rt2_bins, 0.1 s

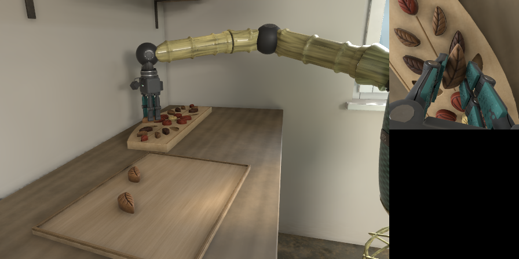R 923 -278 88, -1 1 -100, 73 -69 -1, 31. Base. Camera 466 766 362, 25 -92 -29, -97 -26 -2

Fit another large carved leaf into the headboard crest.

0 133 120 124 128 128 125 207 128 128 128
